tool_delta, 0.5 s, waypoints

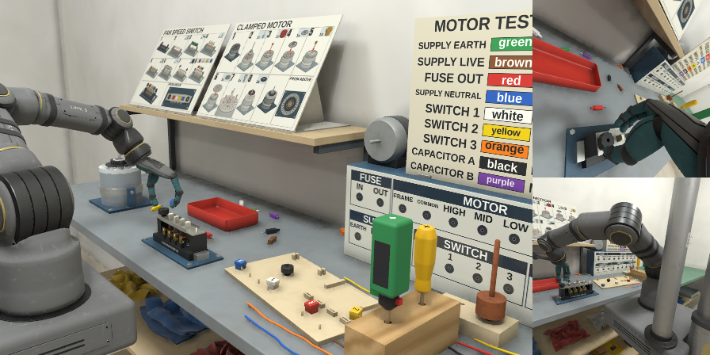R -245 342 1183, 1 100 0, 99 0 -17, 33, tips 13 17 105, 20 62 106, 6 61 105. Base. Camera 442, 0 23 97, 100 0 0

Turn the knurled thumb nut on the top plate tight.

R502492505500500500501t500500500i499500501m500500500 B500500500
